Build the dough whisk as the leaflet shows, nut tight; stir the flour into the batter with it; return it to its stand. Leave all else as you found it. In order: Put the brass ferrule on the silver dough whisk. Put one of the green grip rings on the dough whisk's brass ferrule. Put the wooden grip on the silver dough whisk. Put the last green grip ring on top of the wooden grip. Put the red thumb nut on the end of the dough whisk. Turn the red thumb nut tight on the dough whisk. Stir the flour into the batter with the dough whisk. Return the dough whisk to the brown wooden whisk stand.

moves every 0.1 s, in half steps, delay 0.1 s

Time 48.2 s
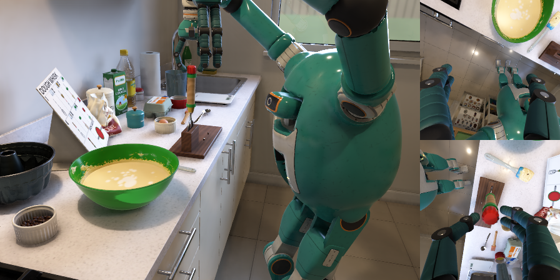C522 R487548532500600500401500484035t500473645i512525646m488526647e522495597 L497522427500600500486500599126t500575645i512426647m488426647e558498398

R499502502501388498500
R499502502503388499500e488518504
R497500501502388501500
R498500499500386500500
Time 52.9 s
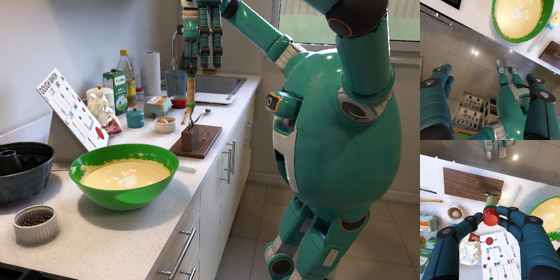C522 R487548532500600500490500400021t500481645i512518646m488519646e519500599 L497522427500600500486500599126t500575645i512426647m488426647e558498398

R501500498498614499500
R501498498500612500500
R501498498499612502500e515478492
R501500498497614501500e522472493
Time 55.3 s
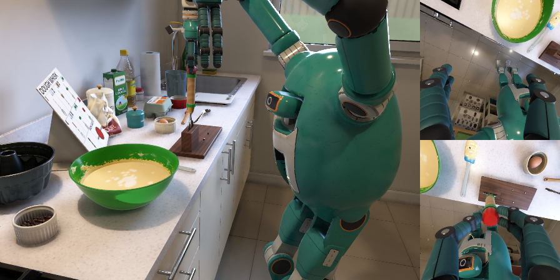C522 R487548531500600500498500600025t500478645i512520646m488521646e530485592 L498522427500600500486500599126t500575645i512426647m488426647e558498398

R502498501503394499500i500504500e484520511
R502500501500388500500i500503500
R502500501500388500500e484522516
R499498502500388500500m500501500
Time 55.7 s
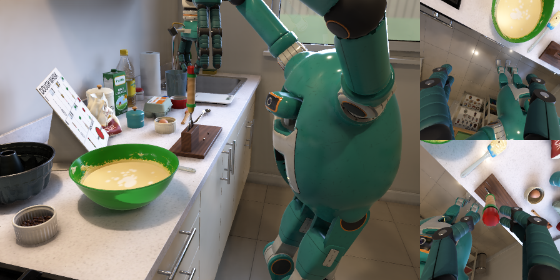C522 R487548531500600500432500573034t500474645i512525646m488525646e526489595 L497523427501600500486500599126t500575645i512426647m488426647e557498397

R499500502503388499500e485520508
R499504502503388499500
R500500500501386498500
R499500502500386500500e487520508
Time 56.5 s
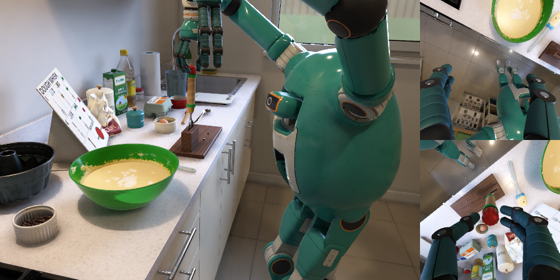C522 R487548532500600500436500423035t500473645i512526646m488526646e520499599 L498522427500600500486500599126t500575645i512426647m488426647e558498397

R498500499501388498500
R498500499501388498500e487518500
R498500499502388501500
R499500497502386501500
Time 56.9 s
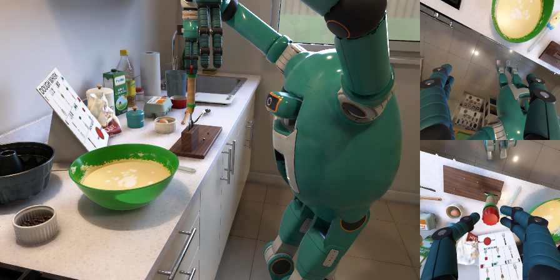C522 R487548532500600500516500401035t500473645i512526646m488526646e517503599 L498522427500600500486500599126t500575645i512426647m488426647e558498397

R499502497503386499500e488518498
R498500499501388498500
R499500497500388500500
R501502498502386501500e488518498
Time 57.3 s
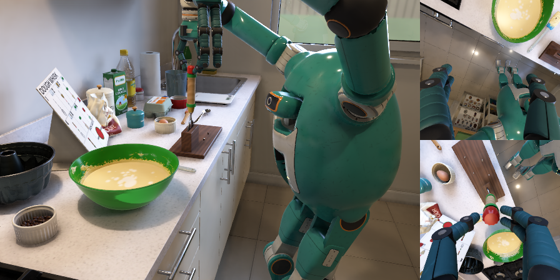C522 R487548532500600500585500447035t500473645i512526646m488526646e514507599 L498522427500600500486500599126t500575645i512426647m488426647e558498398

R501500498502386501500
R501498498500388500500e491514497
R501500498501388498500e499502497
R501500498502394501500
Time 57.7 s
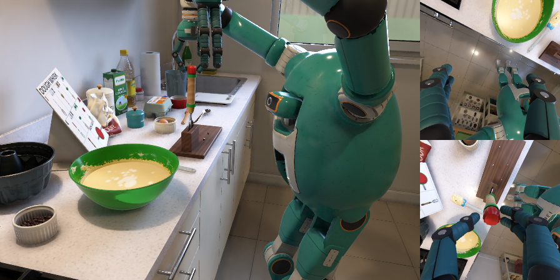C522 R486548532500600500596500528035t500473645i512526646m488526646e511511598 L497522427500600500486500599126t500575645i512426647m488426647e558498397

R501500498502434501500e498502499
R500504500500476500500
R500500500
hold
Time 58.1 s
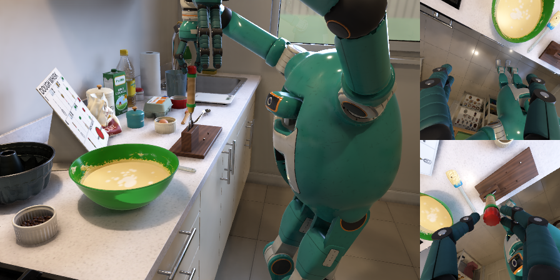C522 R487549531500600500570500572035t500473645i512526646m488526646e511512598 L497523427501600500486500599126t500575645i512426647m488426647e558498397

hold
hold
R501500503t500505500i500496500m500495500
hold
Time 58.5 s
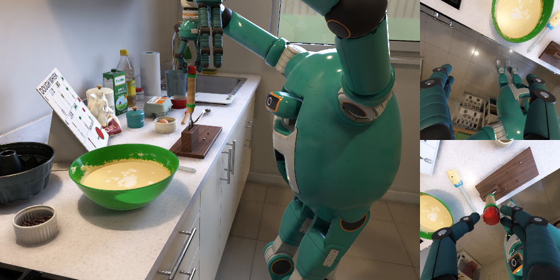C522 R487548531500600500570500572035t500473645i512526646m488526646e511511598 L498522427500600500486500599126t500575645i512426647m488426647e558498397

R503500503i500496500
Rt500504500i500496500m500495500
R500500500t500504500i500496500m500496500
R498500499500508500500t500501500i500499500m500499500
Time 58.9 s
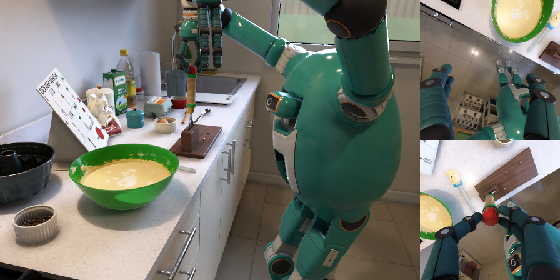C522 R487548532500600500570500572026t500478645i512521646m488521646e511511599 L498522427500600500486500599126t500575645i512426647m488426647e558498397

R498500499500548500500t500505498i500497499m500496499
R497500501500590500500t500510496i500493498m500493497e510484501
R497500501498610499500t500512495i500492497m500491496
R497500501498612499500t500512496i500491497m500490497e514478503
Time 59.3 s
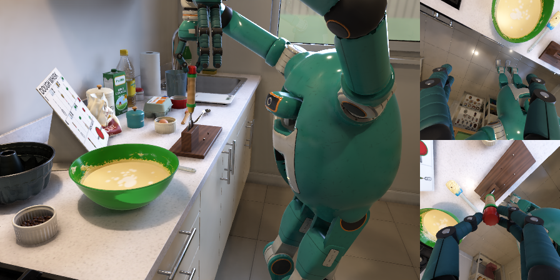C522 R487548532500600500590500544022t500480645i512520646m488519646e512510599 L497522427500600500486500599126t500575645i512426647m488426647e558498397

R498500499500612500500
R500498500500614500500m500491498
R500498500499614502500e513480500
R501500503499614502500
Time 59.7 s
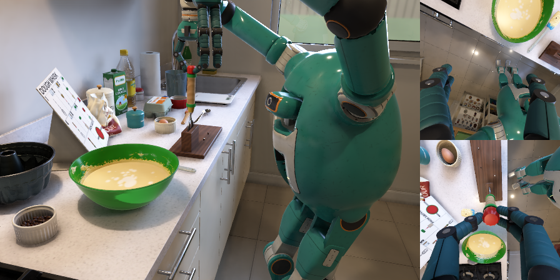C522 R486548532500600500592500461021t500481645i512519646m488518646e515506599 L497522427500600500486500599126t500575645i512426647m488426647e558498397

R504500501497614501500e516478501
R502500501498614499500
R502500501498612499500e515478499
R502500501500612500500
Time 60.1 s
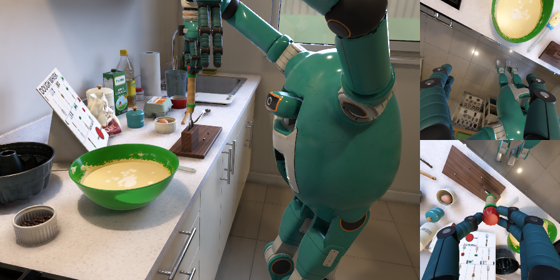C522 R487548532500600500531500405021t500481645i512519646m488518646e518501599 L498522427500600500486500599126t500575645i512426647m488426647e558498398

R502500501499614502500
R502500501499614502500e520476498
R502500501498614499500
R501500498498614499500
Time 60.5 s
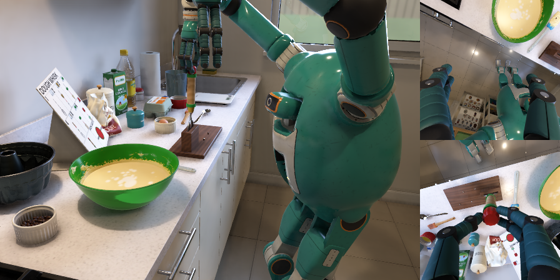C522 R487548532500600500449500414021t500481645i512519646m488518646e521497598 L497522427500600500486500599126t500575645i512426647m488426647e558498397

R499502497500614500500e514478490
R501500498500612500500
R501500498497612501500e518476491
R501500498497614501500
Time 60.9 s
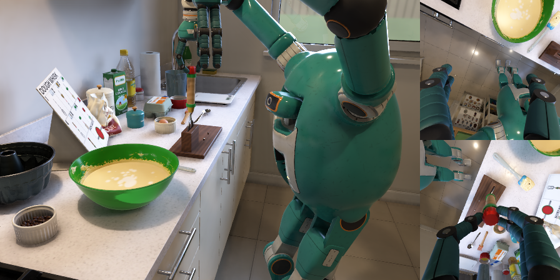C522 R487548532500600500402500482021t500481645i512519646m488518646e524492596 L497522427500600500486500599126t500575645i512426647m488426647e558498397

R500500500500614500500
R499500497500614500500e518476483
R499500497499614502500
R499500497497612501500
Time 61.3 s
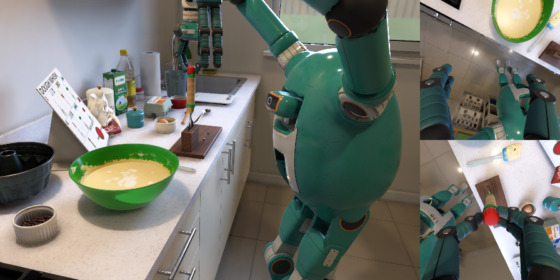C522 R487548531500600500422500562021t500481645i512519646m488518646e528487594 L497522427500600500486500599126t500575645i512426647m488426647e558498398

R500500500497612501500e510488491
R497500501499606502500
R499500502500566500500
R500498500500524500500
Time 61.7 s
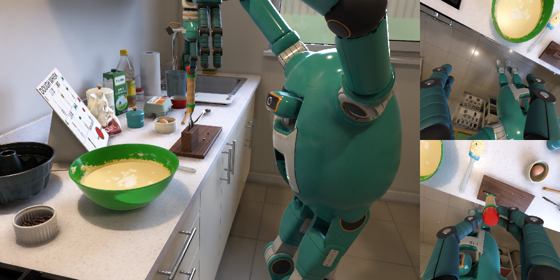C522 R487549531500600500493500600021t500481645i512519646m488518646e531484591 L497522427500600500486500599126t500575645i512426647m488426647e558498398

hold
hold
R500500500500496500500t500509497i500494499m500493498
R500502500500494500500t500503499i500498499m500498499
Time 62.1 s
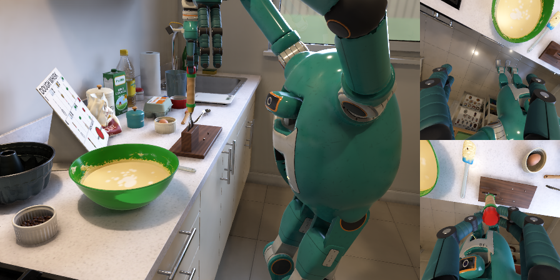C522 R487548531500600500504500600021t500481645i512519646m488518646e531483591 L497522427500600500486500599126t500575645i512426647m488426647e558498397

Rt500499500i500501500m500501500
R500502500500492500500t500498500i500502500m500502500
R500500500500456500500t500497500i500503500m500503500
R502500501500414500500t500496500i500504500m500504500
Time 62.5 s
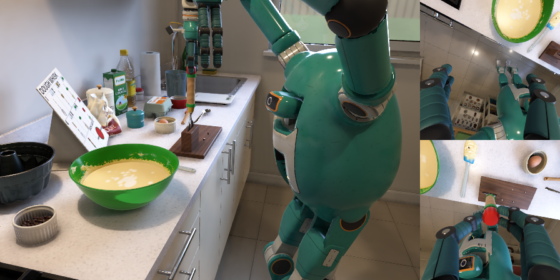C522 R487549531500600500499500600024t500479645i512521646m488520647e531484591 L498522427500600500486500599126t500575645i512426647m488426647e558498398

R502500501501394498500t500495500i500504500m500505500e482520511
R502498501503390499500
R502498501502388501500t500497500
R501502503501388498500e483522513
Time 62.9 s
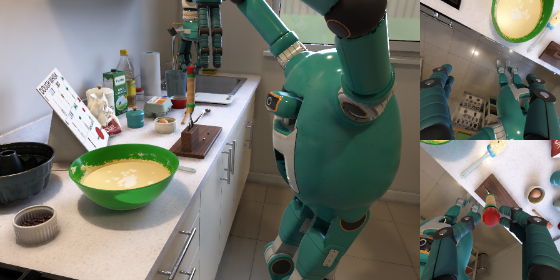C522 R487548531500600500433500574033t500474645i512525646m488525647e527488594 L497522427500600500486500599126t500575645i512426647m488426647e558498398

R499502502501388498500
R499500502500386500500i500501500
R499500502502386501500e482524509
R499500502503388499500
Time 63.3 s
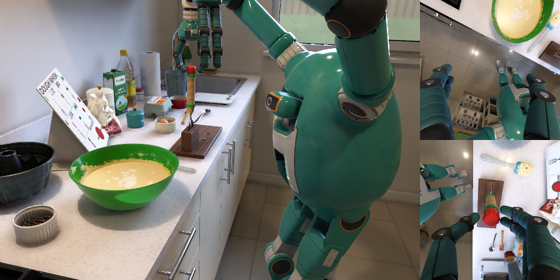C522 R487548532500600500400500498036t500473645i512525646m488526647e524493597 L497522427500600500486500599126t500575645i512426647m488426647e558498397

R500500500503388499500e485518501
R499500502500388500500
R499500502500386500500e488518504
R497502501503386499500
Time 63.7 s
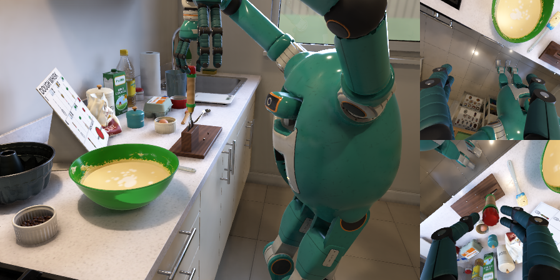C522 R487548532500600500435499424036t500473645i512526646m488526647e520498599 L498522427500600500486500599126t500575645i512426647m488426647e558498397

R498500499503388499500
R498502499503388499500e486522504
R498500499500388500500
R498500499500386500500e489516501
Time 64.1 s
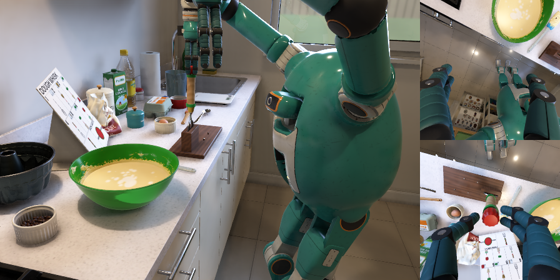C522 R487548532500600500514500401036t500473645i512526646m488526647e517503599 L497522427500600500486500599126t500575645i512426647m488426647e558498398

R498500499502386501500
R499500497502388501500
R499500497503388499500e487518496
R499500497503386499500
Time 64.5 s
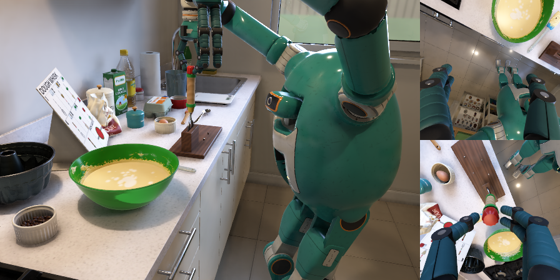C522 R487548532500600500584500445036t500473645i512526646m488526647e514507599 L498522427500600500486500599126t500575645i512426647m488426647e558498398

R501500498500386500500e489516496
R501502498500388500500
R501500498502388501500
R501500498502394501500e489516494
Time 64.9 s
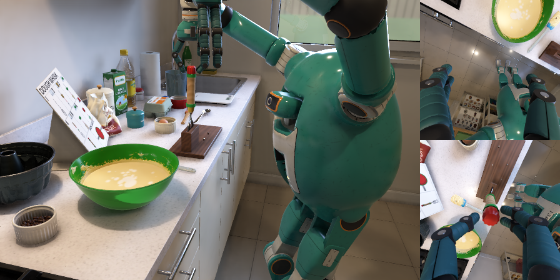C522 R486548532500600500596500527036t500473645i512526646m488526647e512511598 L498522427500600500486500599126t500575645i512426647m488426647e558498397

R501500498500434500500
R502500501500476500500
hold
R500500500
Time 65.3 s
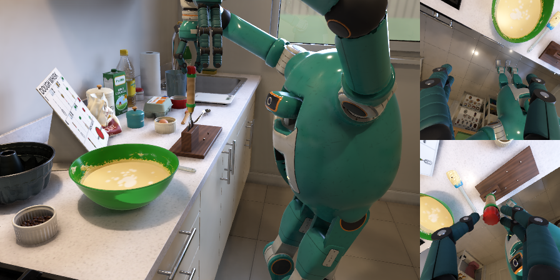C522 R487548531500600500571500571036t500473645i512526646m488526647e510513598 L498522427500600500486500599126t500575645i512426647m488426647e558498398

Rt500503500i500497500m500496500
R499500502t500511500i500489500m500488500
Rt500511500i500489500
Rt500502500i500499500m500498500
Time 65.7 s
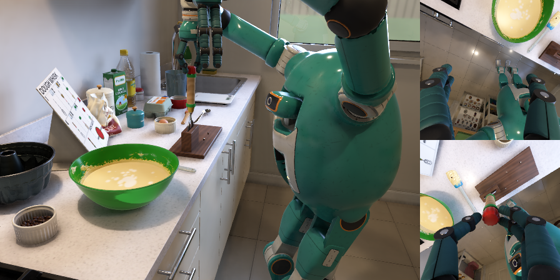C522 R487548532500600500571500571024t500479645i512521646m488519647e510513598 L498522427500600500486500599126t500575645i512426647m488426647e558498398

R499500502t500509496i500494498m500493497
Rt500519492i500487495m500486494
R500500500500508500500t500524489i500482493m500481492
R500500500500548500500
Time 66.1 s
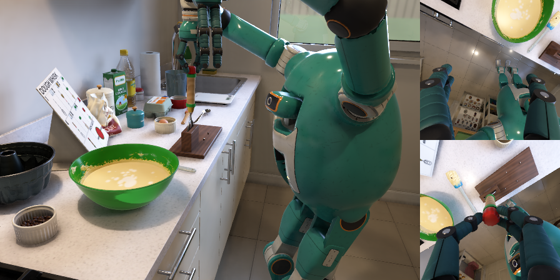C522 R486548532500600500571500570020t500481645i512519646m488518646e510514598 L497522427500600500486500599126t500575645i512426647m488426647e558498397

R500500500500590500500t500523489i500481493m500480492e510482501
R500500500500608500500
R500500500498612499500
R500500500497614501500e514476503
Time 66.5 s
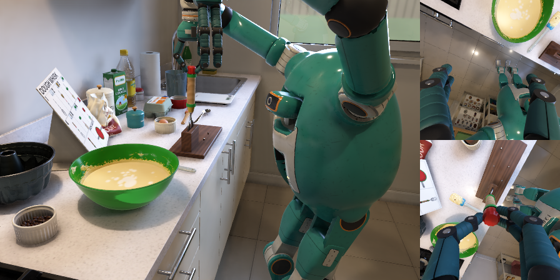C522 R487549532500600500599500512019t500482645i512518646m488518646e512511598 L498522427500600500486500599126t500575645i512426647m488426647e558498398

R500498500499614502500
R502498501500612500500
R502500501498612499500e514480503
R499500502497614501500
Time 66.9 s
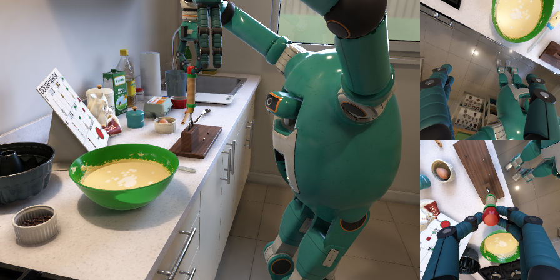C522 R487549532500600500575500434019t500482645i512518646m488518646e514507599 L498522427500600500486500599126t500575645i512426647m488426647e558498397

R501498503499614502500
R502500501500612500500e515478499
R502500501498612499500
R502498501500614500500
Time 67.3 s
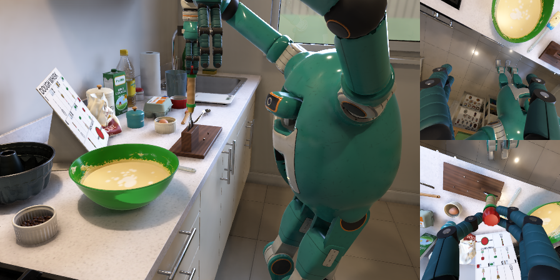C522 R487549532500600500500500400019t500482645i512518646m488518646e517502599 L498522427500600500486500599126t500575645i512426647m488426647e558498397

R502500501500614500500e516478497
R503500499499612502500
R503498499499612502500
R501500498498612499500e511480491
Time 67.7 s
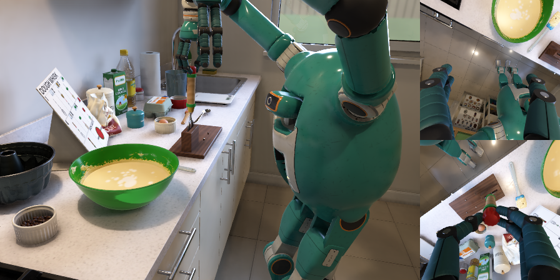C522 R487549532500600500425500434019t500482645i512518646m488518646e521498598 L498522427500600500486500599126t500575645i512426647m488426647e558498398

R501500498498614499500
R501498498500614500500e516476491
R501498498499612502500
R501500498499612502500e516476489
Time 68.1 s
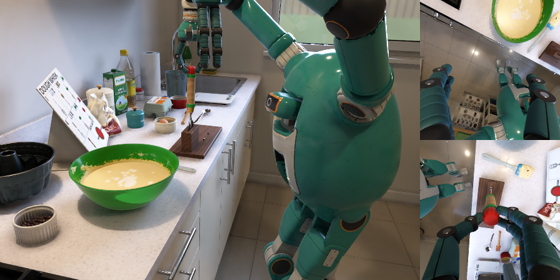C522 R487549532500600500401500513019t500482645i512518646m488518646e524493597 L497522427500600500486500599126t500575645i512426647m488426647e558498397

R501500498498612499500
R498498499498614499500e517476487
R498502499498614499500
R498498499499612502500e523474482 Le502498501
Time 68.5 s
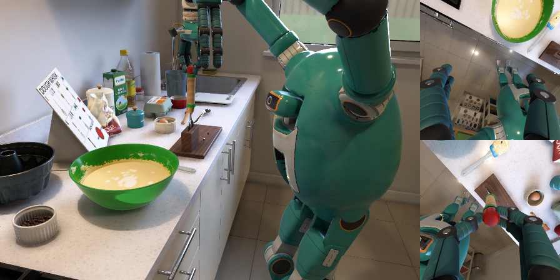C522 R487549531500600500445500583019t500482645i512518646m488518646e527488594 L498522427500600500486500599126t500575645i512426647m488426647e558498398

R498500499500604500500
R500498500498566499500
R500498500499524502500
hold
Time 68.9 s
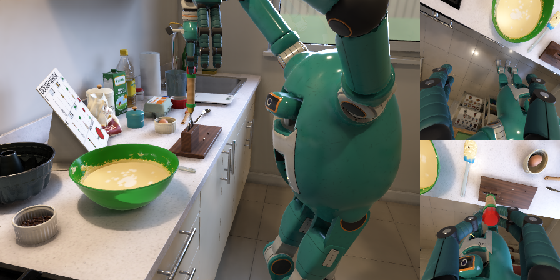C522 R487549531500600500502500600019t500482645i512518646m488518646e531484592 L497522426500600500486500599126t500575645i512426647m488426647e558498398

hold
hold
hold
R500500500500496500500t500512496i500490497m500490497
R500500500500494500500t500501500i500499500m500499500
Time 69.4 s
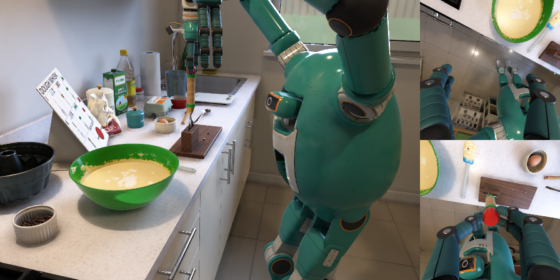C522 R487549531500600500502500600019t500482645i512518646m488518646e531484591 L497522427500600500486500599126t500575645i512426647m488426647e558497398

Rt500499500i500501500m500501500
R500502500501492498500t500498500i500503500m500503500
R502502501501456498500t500497500i500504500m500504500e494508506
R502500501500416500500t500495500i500505500m500506500
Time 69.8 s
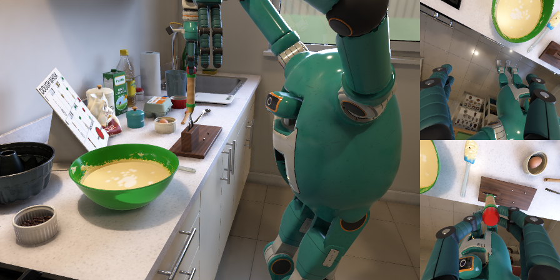C522 R487549531500600500498500600024t500479645i512521647m488520647e530484592 L498522427500600500486500599126t500575645i512426647m488426647e558497398

R502498501500394500500t500494500i500504500m500506500
R502498501501388498500t500496500m500504500e485520514
R501500503503388499500
R500500500502388501500
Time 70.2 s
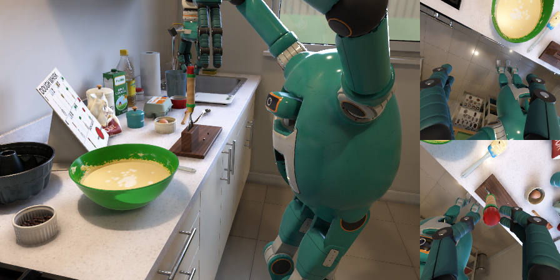C522 R487549531500600500432500573035t500473645i512525647m488526647e527489594 L497522427500600500486500599126t500575645i512426647m488426647e558498398

R499502502502388501500e484520511
R501500503501388498500
R501500503501386498500
R499500502502386501500e487520508
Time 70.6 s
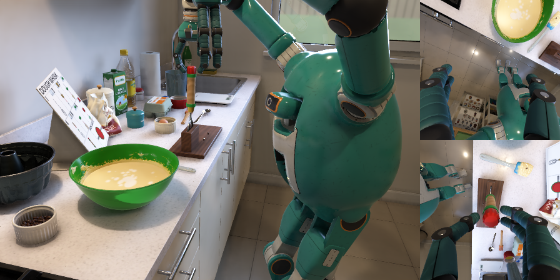C522 R488549532500600500400500498036t500473645i512526647m488526647e523493597 L497522427500600500486500599126t500575645i512426647m488426647e558498398

R499500502502388501500
R500500500503388499500
R497504501501386498500e486520504
R496500501501386498500 Le497504497
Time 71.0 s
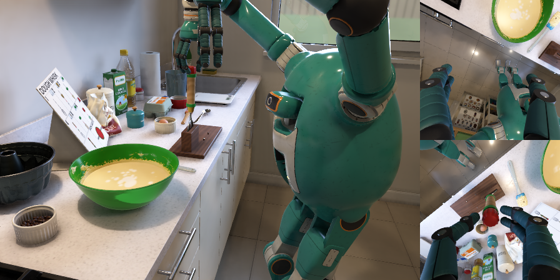C522 R488549532500600500436500423036t500473645i512526647m488526647e520498599 L498522427500600500486500599126t500575645i512426647m488426647e558497398

R498498499502388501500
R500504500503388499500e485522501
R498496499500386500500
R498498499500386500500
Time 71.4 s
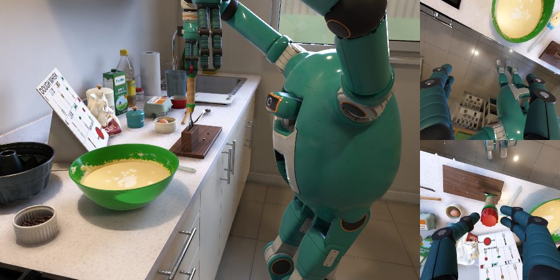C522 R487549532500600500516500401036t500473645i512526647m488526647e517503599 L497522427500600500486500599126t500575645i512426647m488426647e558498398

R498504499503388499500e486518497
R499500497502388501500
R499500496502386501500
R501500498502386501500e489516496
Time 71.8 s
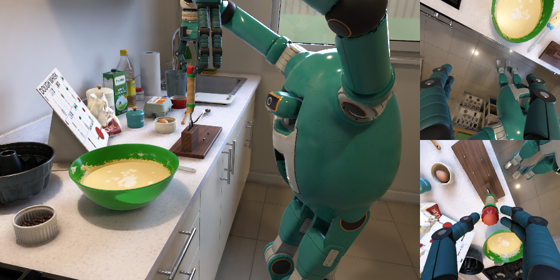C522 R486549532500600500584500447036t500473645i512526647m488526647e514507599 L497522427500600500486500599126t500575645i512426647m488426647e558498398

R501500498501388498500
R501500498501388498500
R499502497502388501500e489518496
R501500498502394501500
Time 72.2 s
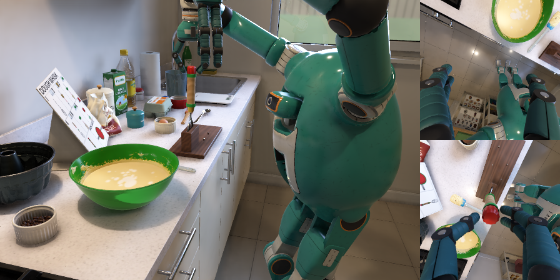C522 R487549531500600500596500528036t500473645i512526647m488526647e511512598 L498522427500600500486500599126t500575645i512426647m488426647e558498398

R503500499500434500500
R500500500500476500500
hold
R500500500
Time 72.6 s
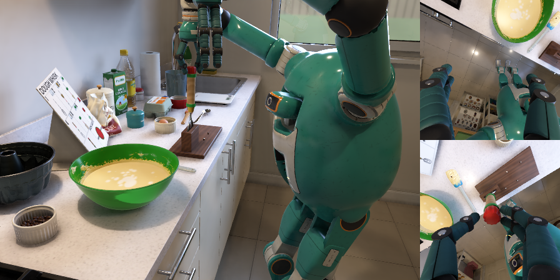C522 R487549531500600500570500572036t500473645i512526647m488526647e510514598 L498522427500600500486500599126t500575645i512426647m488426647e558498398

Rt500504500i500496500m500495500
R501500504t500512500i500488500m500488500
R500500506m500488500
Rt500507498i500494498m500494498
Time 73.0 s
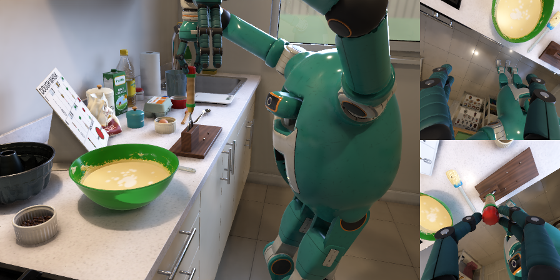C522 R487549532500600500570500572024t500479646i512520647m488520647e510514598 L498522427500600500486500599126t500575645i512426647m488426647e558498398

R499502502t500516493i500487495m500489495
Rt500525487i500480491m500482492
R500500500500508500500t500526487i500479491m500482492
R500498500500548500500t500523489i500480492m500484494e508488503
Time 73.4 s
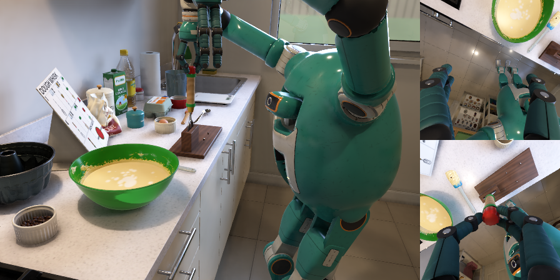C522 R487549532500600500570500571019t500482645i512519646m488517646e510514598 L497522427500600500486500599126t500575645i512426647m488426647e558498398

R500498500498592499500t500517493i500484494m500489496
R501498498497612501500
R499500497499614502500t500519491i500483493m500487495e513476500
R500498500500616500500t500522489i500481492m500485494
